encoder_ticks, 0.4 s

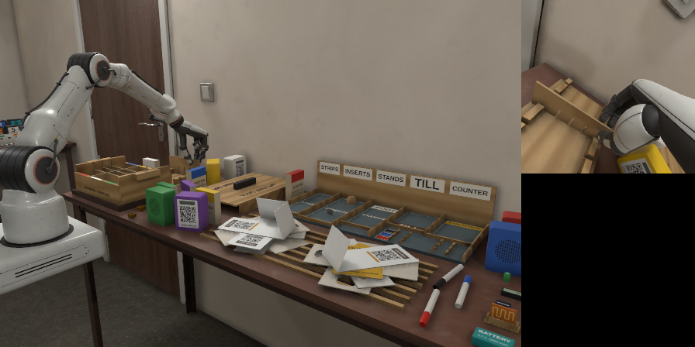R joints -22 41 74 -41 33 37, 823 260 91, 9 -1 -100, 100 0 9, 17, tips 21 47 176, 34 85 178, 9 85 178, -14 57 94, -30 55 85. Torso joints 472. Base. Camera -315 -1089 470, 74 63 -25, 64 -77 -2
1802,2520,2889,1585,2424,2469,17,21,47,176,34,85,178,9,85,178,-14,57,94,-30,55,85,472,0,0,2048

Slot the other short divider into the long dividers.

1802,2520,2891,1583,2421,2473,6,21,52,176,34,79,178,9,80,178,-15,57,94,-30,55,85,472,0,0,2048
